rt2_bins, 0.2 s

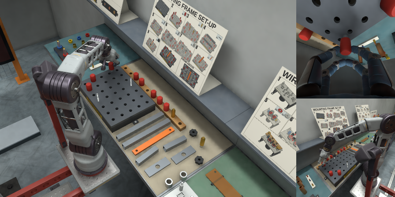R 653 297 129, 39 37 -84, -70 71 -1, 23, tips 19 -19 146, 18 20 146, -18 5 141, -18 -5 141. Base. Camera 86 -825 1161, 40 55 -73, 81 -59 0

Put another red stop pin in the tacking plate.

0 118 131 125 128 128 128 238 128 128 128 128 128 127 128 128 128 128 128 128 128 128 128
